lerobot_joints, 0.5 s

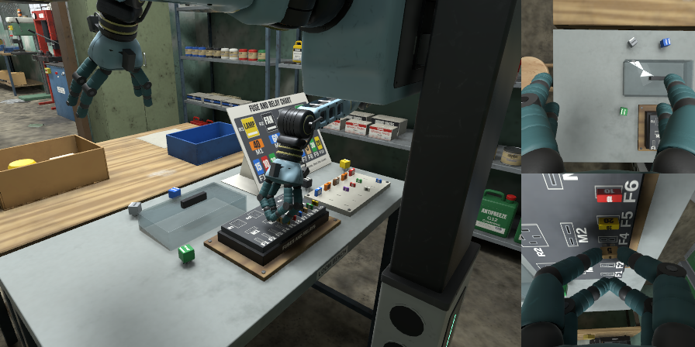R joints 36 26 -94 114 -143 64 90, 221 54 92, -5 37 -93, -100 -2 5, 12, tips 18 -12 130, 19 16 131, -19 6 127, -19 -3 127. L joints 113 86 -110 136 -108 74 -37, 436 295 368, 45 0 -89, 0 -100 0, 112, tips 19 66 131, 19 -66 131, -19 -66 131, -19 66 131. Torso joints 861. Base. Camera -220 600 491, 62 -69 -38, -74 -67 0
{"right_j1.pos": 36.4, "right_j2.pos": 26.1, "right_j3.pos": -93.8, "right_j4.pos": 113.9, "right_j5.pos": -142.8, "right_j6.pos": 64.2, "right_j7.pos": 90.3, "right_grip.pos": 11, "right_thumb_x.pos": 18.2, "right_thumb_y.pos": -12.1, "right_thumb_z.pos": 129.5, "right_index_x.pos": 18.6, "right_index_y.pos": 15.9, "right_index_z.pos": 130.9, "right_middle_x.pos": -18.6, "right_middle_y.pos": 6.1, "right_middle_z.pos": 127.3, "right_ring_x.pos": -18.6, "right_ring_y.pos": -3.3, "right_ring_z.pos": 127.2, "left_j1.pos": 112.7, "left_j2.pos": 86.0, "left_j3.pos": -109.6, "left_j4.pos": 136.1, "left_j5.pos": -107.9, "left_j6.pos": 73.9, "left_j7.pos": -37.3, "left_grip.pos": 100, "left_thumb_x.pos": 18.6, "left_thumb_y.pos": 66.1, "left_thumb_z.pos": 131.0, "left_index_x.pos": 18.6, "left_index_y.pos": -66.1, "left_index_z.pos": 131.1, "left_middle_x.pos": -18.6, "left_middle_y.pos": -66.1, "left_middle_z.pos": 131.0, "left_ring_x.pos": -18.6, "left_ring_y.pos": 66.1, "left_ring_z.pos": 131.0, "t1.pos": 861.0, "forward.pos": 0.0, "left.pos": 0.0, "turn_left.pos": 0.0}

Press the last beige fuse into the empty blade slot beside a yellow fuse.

{"right_j1.pos": 36.2, "right_j2.pos": 26.2, "right_j3.pos": -93.9, "right_j4.pos": 113.6, "right_j5.pos": -143.1, "right_j6.pos": 63.8, "right_j7.pos": 90.1, "right_grip.pos": 0, "right_thumb_x.pos": 18.7, "right_thumb_y.pos": 14.5, "right_thumb_z.pos": 114.0, "right_index_x.pos": 19.6, "right_index_y.pos": -27.1, "right_index_z.pos": 98.9, "right_middle_x.pos": -18.6, "right_middle_y.pos": -25.5, "right_middle_z.pos": 102.8, "right_ring_x.pos": -18.6, "right_ring_y.pos": 27.2, "right_ring_z.pos": 102.7, "left_j1.pos": 112.7, "left_j2.pos": 86.0, "left_j3.pos": -109.6, "left_j4.pos": 136.0, "left_j5.pos": -107.9, "left_j6.pos": 73.8, "left_j7.pos": -37.4, "left_grip.pos": 100, "left_thumb_x.pos": 18.6, "left_thumb_y.pos": 66.1, "left_thumb_z.pos": 131.0, "left_index_x.pos": 18.6, "left_index_y.pos": -66.1, "left_index_z.pos": 131.1, "left_middle_x.pos": -18.6, "left_middle_y.pos": -66.1, "left_middle_z.pos": 131.0, "left_ring_x.pos": -18.6, "left_ring_y.pos": 66.1, "left_ring_z.pos": 131.0, "t1.pos": 860.9, "forward.pos": -0.1, "left.pos": -0.2, "turn_left.pos": 0.0}
